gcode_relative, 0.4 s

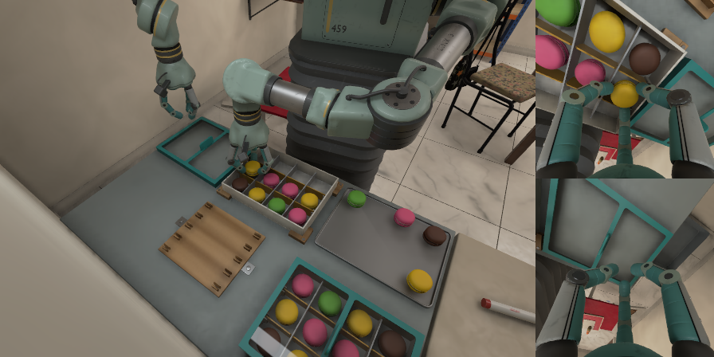R 319 -386 119, 0 0 -100, -23 -97 0, 21, tips 0 -19 147, 16 9 146, -16 9 147. L 370 -165 45, 0 0 -100, 74 -67 0, 38, tips 0 27 147, 24 -13 147, -23 -13 147. Base. Camera 801 77 553, -60 -28 -75, -40 92 -2

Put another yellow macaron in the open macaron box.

T1 G91 G1 X-0.2 Y-0.3 Z-0.1 A0.0 B0.0 C0.0 S21.5
T2 G91 G1 X0.0 Y0.0 Z0.0 A0.0 B0.0 C0.0 S43.0
T2 M100 (thumb) 0.0 6.3 0.8
T2 M100 (index) 7.9 -2.8 1.2
T2 M100 (middle) -6.0 -3.3 1.2
